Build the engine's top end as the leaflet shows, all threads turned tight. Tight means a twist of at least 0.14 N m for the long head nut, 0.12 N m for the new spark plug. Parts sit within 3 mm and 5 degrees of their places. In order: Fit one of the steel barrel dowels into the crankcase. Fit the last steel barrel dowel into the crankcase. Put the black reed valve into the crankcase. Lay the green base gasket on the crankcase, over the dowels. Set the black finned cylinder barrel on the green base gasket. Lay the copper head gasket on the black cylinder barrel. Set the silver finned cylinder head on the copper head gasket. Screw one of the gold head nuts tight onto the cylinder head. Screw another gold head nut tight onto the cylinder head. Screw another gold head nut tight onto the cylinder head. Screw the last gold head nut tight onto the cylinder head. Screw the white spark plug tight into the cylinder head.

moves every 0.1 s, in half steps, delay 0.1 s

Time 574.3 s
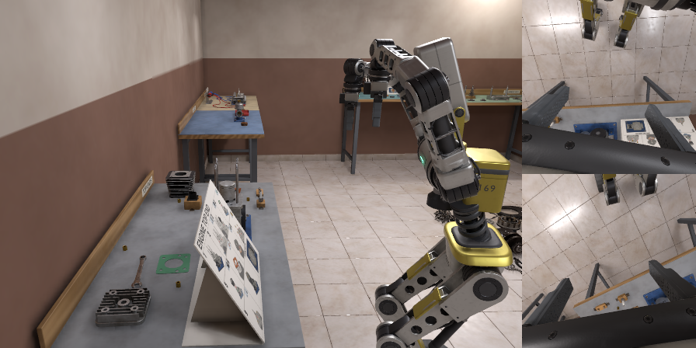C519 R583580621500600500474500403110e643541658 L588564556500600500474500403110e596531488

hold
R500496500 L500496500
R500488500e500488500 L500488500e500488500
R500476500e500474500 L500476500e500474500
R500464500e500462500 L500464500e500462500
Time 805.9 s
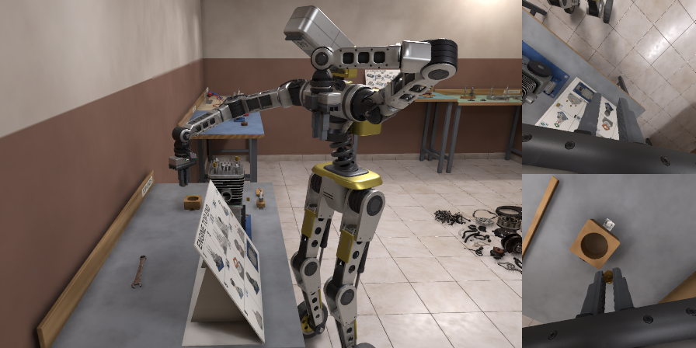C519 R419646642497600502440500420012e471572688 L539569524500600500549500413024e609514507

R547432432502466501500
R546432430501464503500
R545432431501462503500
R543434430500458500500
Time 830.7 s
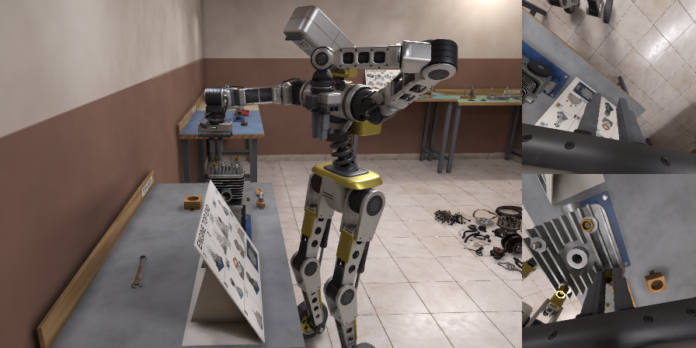C519 R459602584500600500402500519012e466558655 L539569524500600500549500413024e609514507

R502500501500610500500
R502500501500610500500
R502500501500610500500
R502500501500610500500
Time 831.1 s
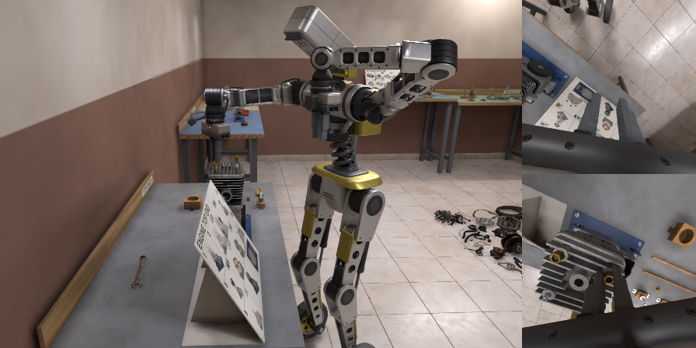C519 R459602584500600500446500584012e466559655 L539569524500600500549500413024e609514507

R502500501500610500500
R502500501500610500500
R502500501500610500500
R502500501500610500500
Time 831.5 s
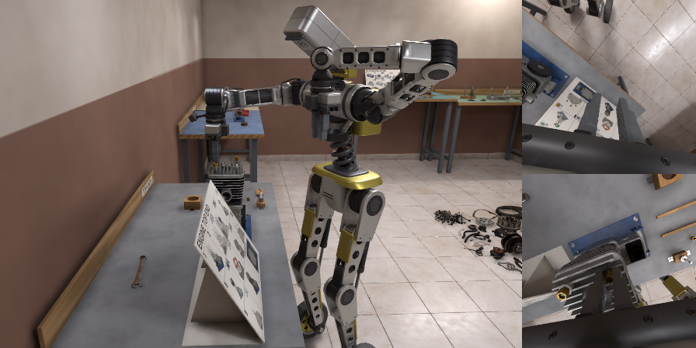C519 R459602585500600500523500597012e466561655 L539569524500600500549500413024e609514507

R500500500500610500500
R500500500500610500500
R500500500500604500500
R500500500500566500500
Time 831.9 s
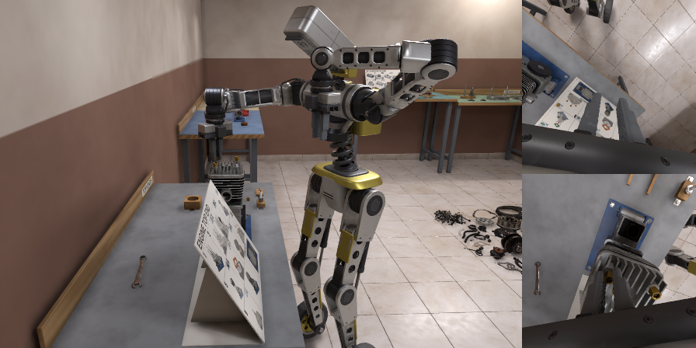C519 R459602585500600500586500551012e467562655 L539569524500600500549500413024e609514507

R500500500500524500500
R500500500500504500500
hold
R500500500500500500510
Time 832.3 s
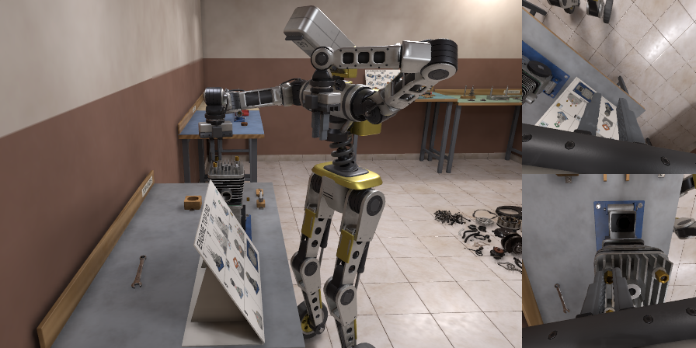C519 R459602585500600500597500524012e467562655 L539569524500600500549500413024e609514507

hold
hold
hold
R500500500500492500500
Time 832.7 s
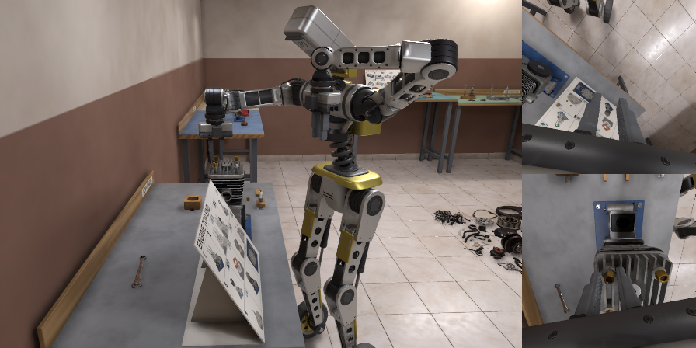C519 R459602585500600500597500523022e467562655 L539569524500600500549500413024e609514507

R500500500500452500500
R500500500500408500500
R500500500500386500500
R500500500500380500500
